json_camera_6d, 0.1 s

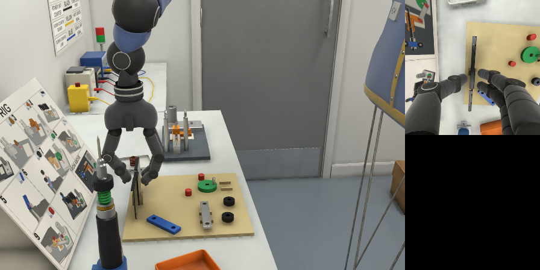R -150 87 944, 2 93 38, 100 -4 6, 20, tips 0 -22 176, 15 20 178, -15 21 178. Camera 520, -1 -93 -38
{"arm": {"position": [-0.150, 0.087, 0.944], "rotation": [-0.073, -0.374, 0.925, 0.997, -0.043, 0.061], "gripper": 0.020, "thumb": [0.000, -0.022, 0.176], "index": [0.015, 0.020, 0.178], "middle": [-0.015, 0.021, 0.178]}}

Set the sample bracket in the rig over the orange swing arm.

{"arm": {"position": [-0.149, 0.096, 0.947], "rotation": [-0.073, -0.373, 0.925, 0.997, -0.041, 0.062], "gripper": 0.020, "thumb": [0.000, -0.023, 0.176], "index": [0.015, 0.020, 0.178], "middle": [-0.015, 0.021, 0.178]}}
